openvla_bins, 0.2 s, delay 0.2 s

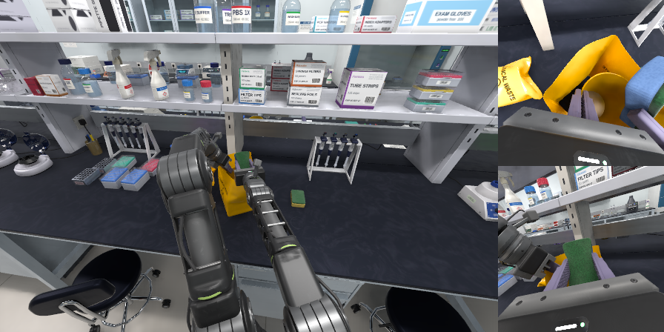R -24 -13 821, -22 -43 88, 98 -13 18, 49. L -95 19 907, 33 45 83, 80 33 -50, 4. Camera 715, 0 -81 -58

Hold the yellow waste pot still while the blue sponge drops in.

128 128 128 128 128 128 111 128 128 128 128 128 128 12
